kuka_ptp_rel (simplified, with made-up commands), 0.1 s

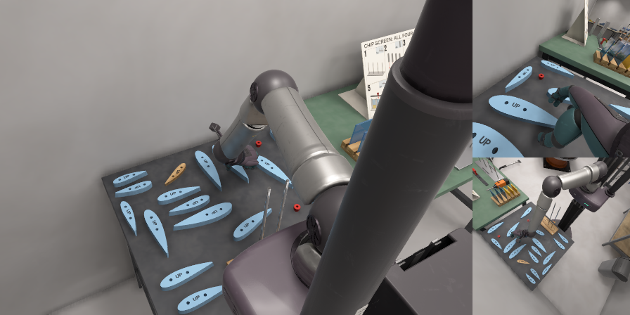R joints 14 91 11 62 78 -38 -14, 663 -171 52, 34 3 -94, 10 -100 0, 65, tips 15 7 124, 24 87 125, 6 87 125, -10 41 66, -22 39 60. Torso joints 883. Base. Camera -154 333 1041, 61 -37 -71, -48 -88 4

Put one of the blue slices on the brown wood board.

PTP_REL {A1 -0.06, A2 0.87, A3 0.55, A4 -2.15, A5 1.33, A6 -0.16, A7 -2.16}
